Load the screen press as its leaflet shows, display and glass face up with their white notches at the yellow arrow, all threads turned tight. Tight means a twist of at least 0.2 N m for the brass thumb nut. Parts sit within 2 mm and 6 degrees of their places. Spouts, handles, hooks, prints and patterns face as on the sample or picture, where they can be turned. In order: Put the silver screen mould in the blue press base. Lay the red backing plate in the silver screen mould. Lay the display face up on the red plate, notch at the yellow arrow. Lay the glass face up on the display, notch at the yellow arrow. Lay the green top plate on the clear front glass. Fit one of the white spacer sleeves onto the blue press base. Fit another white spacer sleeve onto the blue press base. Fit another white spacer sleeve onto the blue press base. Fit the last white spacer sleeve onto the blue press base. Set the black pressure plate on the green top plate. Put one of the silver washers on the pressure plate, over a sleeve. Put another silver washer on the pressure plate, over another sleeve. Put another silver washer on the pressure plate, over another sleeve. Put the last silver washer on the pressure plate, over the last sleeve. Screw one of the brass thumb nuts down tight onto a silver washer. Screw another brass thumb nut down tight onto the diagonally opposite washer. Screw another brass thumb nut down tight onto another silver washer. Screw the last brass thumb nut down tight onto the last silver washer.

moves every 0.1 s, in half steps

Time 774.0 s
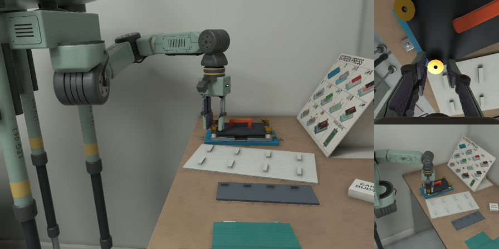C516 R520570473500600500589500454032e449512529

R500500500500390500500
R500500500500392500500
R500500500500390500500
R500500500500392500500
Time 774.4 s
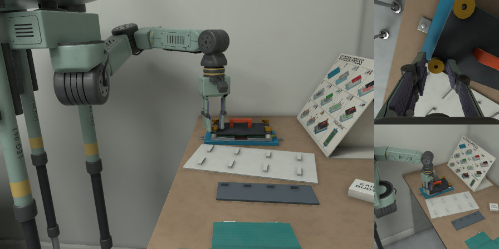C516 R520570473500600499594500535032e447505527

R499498503501390502500e498482497
R499500503501390502500e500496500
R500500500500390500500e497494499
R499500498500390500500e498504501
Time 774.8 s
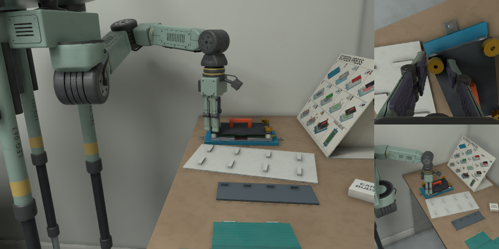C516 R520570473499600500537501593032e447502527

R498500501500388500500
R498500501500390500500e497498499
R498500501501388502500e501502502
R499500498500390500500e500500500
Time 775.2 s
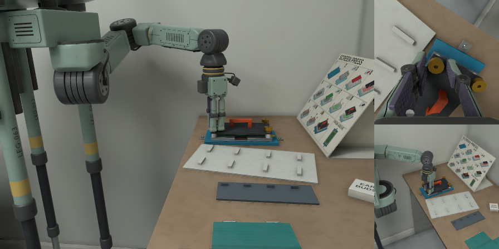C516 R519570473499600499456500590032e447502527

R499500498500390500500e500504500
R499500498500388500500e499496498
R500500500501388502500e502508503
R500500500501388502500
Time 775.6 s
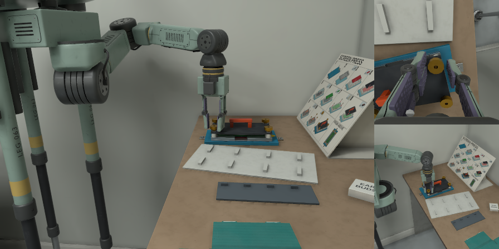C516 R519570473500600500404500527032e447502527

R500500500500392500500e497478492
R500500500500394500500
R499500498500412500500e499490496
R500500500500432500500e502512503
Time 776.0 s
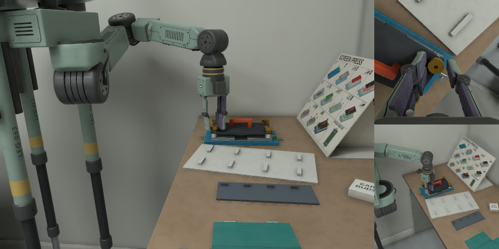C516 R519570473500600500411500454032e446498525

R500500500500462500500
hold
hold
R500500500500502500486
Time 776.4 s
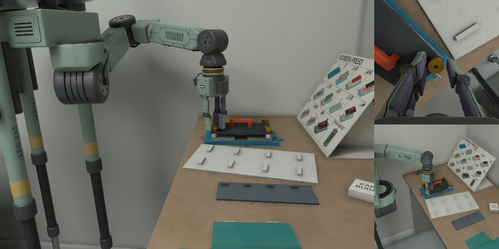C516 R519570473500600500420500439032e446499526

R500500500500506500500
R500500500500526500500
R500500500500550500500
R498500501500580500500e504532509
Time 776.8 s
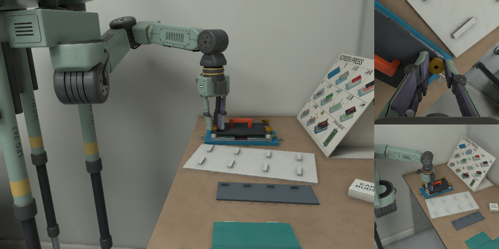C516 R519570473500600500413500451024e446501526

R498500501500600500500
R500500500500610500491
R500500500500608500500
R501500502500608500500e507542510
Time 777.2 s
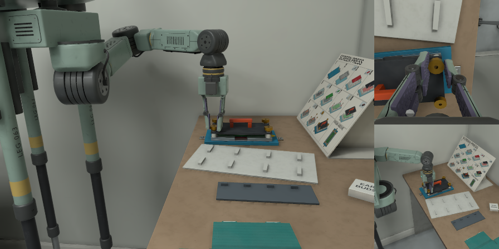C516 R519570473500600500406500533023e448509529

R501500502500610500500
R501500502500610500500
R501500502500612500500
R501500502497610499500
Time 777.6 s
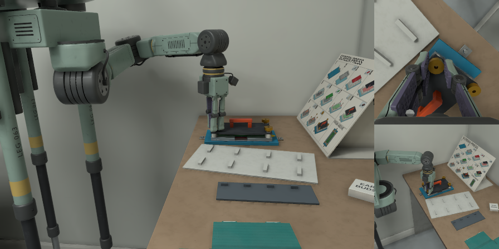C516 R519570473500600500461500592023e449516530

R503500501497610499500
R502500499499610498500
R502500499499612498500
R502500499500612500500e503502501
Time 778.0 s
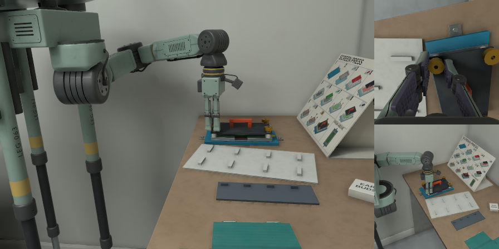C516 R519570473500600500542500591023e450522530

R502500499500612500500e500492500
R502500499499610498500
R502500499499612498500e504514499
R502500499499612498500e501490497
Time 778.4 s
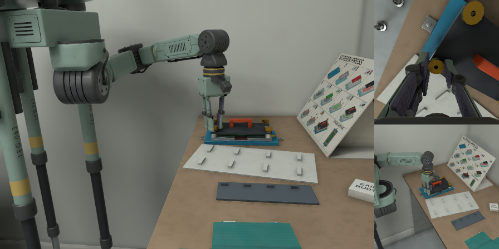C516 R519570473500600500592500540023e451523530

R502500499500606500500
R502500499500578500500
R502500499500552500500
R501500497500538500500
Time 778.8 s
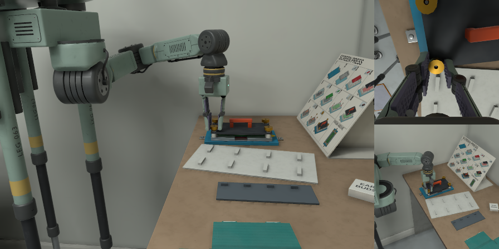C516 R519570473500600500595500470023e451523530

R502500499498536501500
R500500500498536501500
R499500498499540498500e493478497
R499500498499566498500e492474498
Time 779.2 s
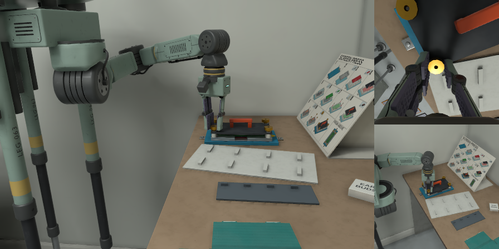C516 R520570473499600500585501447023e451522530

R499500498499596498500
R499500498499608498500
R499500498499612498500e497494499
R499500498497610499500e496482498
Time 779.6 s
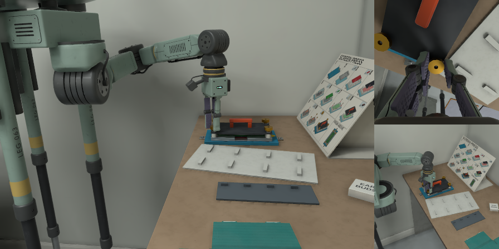C516 R519570473500600500521500402023e451522530

R497500499498608501500
R497500499500588500500
R498500501500566500510
R500500500498538501509
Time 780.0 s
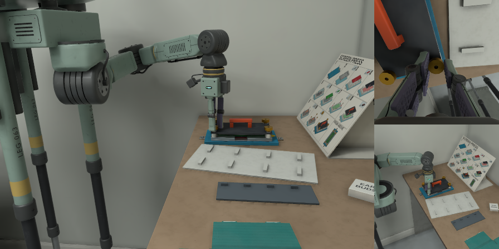C516 R519571473500600500455500411024e451524530

R500500500
hold
R498500501500494500500
R500500500500474500500
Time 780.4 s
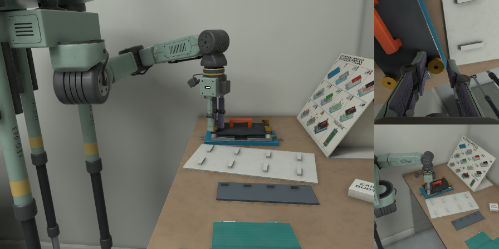C516 R519571473499600499451499413032e451524530

R500500500502448499500
R500500500502420499500
R502500499500400500500
R502500499498392501500
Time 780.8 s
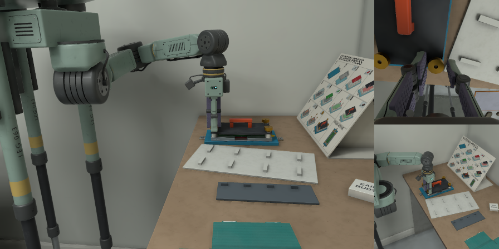C516 R519571473500600500505500400032e450520530

R502500499500390500500
R501500502501390502500
R501500502500390500500
R501500502500392500500
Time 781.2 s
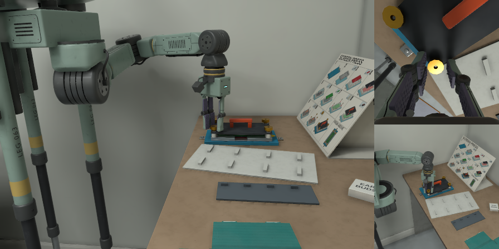C516 R520571473500600500577500437032e449514529

R500498500500390500500
R500498500500390500500
R498500501500392500500
R501500502500390500500
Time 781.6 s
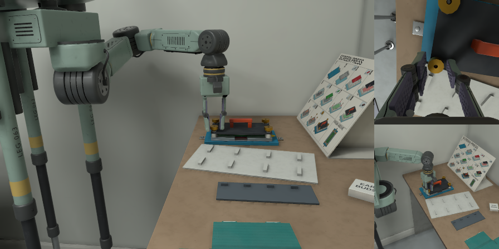C516 R520570473500600500600500504032e448507528

R500500500500390500500
R498500501500388500500e495478493
R498500501500392500500e498492497
R500500500500390500500
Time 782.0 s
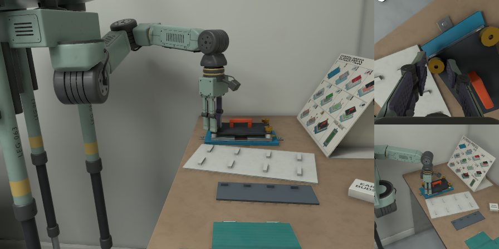C516 R519570473500600500564500577032e447502527

R500500500500392500500e500502500
R498500501501392502500e499504503
R498500501498390501500e498504501
R500500500500388500500e499506503
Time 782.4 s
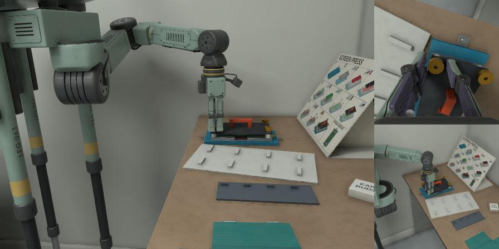C516 R519571473500600499477500597032e446501527

R499500498500388500500e500500500
R499500498501388502500e501504502
R498500501501388502500
R500500500500390500500e501506502
